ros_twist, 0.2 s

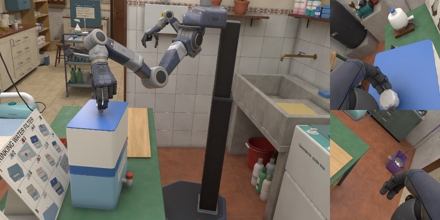R 386 -336 400, 0 0 -100, 94 33 0, 53, tips 15 13 124, 24 81 126, 7 81 125, -10 40 66, -21 39 59. L 348 704 355, 0 0 -100, 57 -82 0, 28, tips 16 -26 124, 23 -69 125, 6 -69 125, -10 -40 64, -21 -40 58. Base. Camera -23 1652 740, 13 -92 -37, -98 -16 6

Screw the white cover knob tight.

right_twist: {linear: {x: 0.000, y: 0.000, z: 0.000}, angular: {x: 0.00, y: 0.00, z: 0.00}}
right_gripper: {position: 0.053}
right_thumb: {thumb_x: 0.000, thumb_y: 0.000, thumb_z: 0.000}
right_index: {index_x: 0.000, index_y: 0.000, index_z: 0.000}
right_middle: {middle_x: 0.000, middle_y: 0.000, middle_z: 0.000}
right_ring: {ring_x: 0.000, ring_y: 0.000, ring_z: 0.000}
right_little: {little_x: 0.000, little_y: 0.000, little_z: 0.000}
left_twist: {linear: {x: -0.003, y: 0.002, z: -0.001}, angular: {x: -0.01, y: 0.00, z: -1.84}}
left_gripper: {position: 0.012}
left_thumb: {thumb_x: -0.005, thumb_y: -0.006, thumb_z: -0.002}
left_index: {index_x: -0.003, index_y: 0.013, index_z: -0.003}
left_middle: {middle_x: 0.004, middle_y: 0.011, middle_z: -0.006}
left_ring: {ring_x: 0.001, ring_y: 0.001, ring_z: -0.013}
left_little: {little_x: -0.002, little_y: 0.001, little_z: -0.008}
cmd_vel: {linear: {x: 0.000, y: 0.000}, angular: {z: 0.00}}
